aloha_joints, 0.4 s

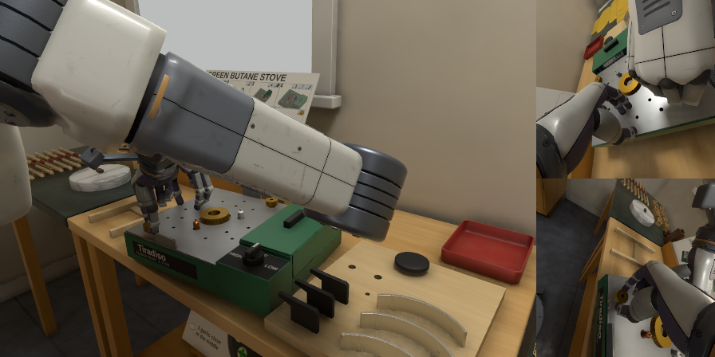R joints 51 40 -77 130 40 -66 32, 381 -21 862, 0 0 -100, 58 81 0, 13, tips 15 26 124, 15 65 126, 7 44 74, -10 40 66, -21 39 59. L joints 80 27 -100 93 98 -42 -29, 501 -26 861, 0 -1 -100, -4 100 -1, 33, tips 14 -21 125, 24 -71 126, 6 -67 125, -10 -40 66, -22 -39 60. Torso joints 690. Base. Camera -119 -509 1186, 85 40 -34, 41 -91 -3
[1.401, 0.465, -1.747, 1.615, 1.714, -0.730, -0.514, 0.34, 0.014, -0.021, 0.125, 0.024, -0.071, 0.126, 0.006, -0.067, 0.125, -0.010, -0.040, 0.066, -0.022, -0.039, 0.060, 0.883, 0.700, -1.339, 2.263, 0.701, -1.153, 0.558, 0.14, 0.015, 0.026, 0.124, 0.015, 0.065, 0.126, 0.007, 0.044, 0.074, -0.010, 0.040, 0.066, -0.021, 0.039, 0.059, 0.690, 0.000, 0.000, 0.000]

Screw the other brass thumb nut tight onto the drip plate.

[1.384, 0.461, -1.755, 1.599, 1.709, -0.724, -0.528, 0.11, 0.016, -0.032, 0.124, 0.023, -0.063, 0.125, 0.006, -0.067, 0.125, -0.010, -0.040, 0.066, -0.021, -0.039, 0.060, 0.885, 0.701, -1.337, 2.257, 0.708, -1.148, 0.553, 0.00, 0.017, 0.046, 0.118, 0.018, 0.047, 0.119, 0.007, 0.044, 0.071, -0.010, 0.040, 0.063, -0.021, 0.039, 0.056, 0.690, 0.000, 0.000, 0.000]
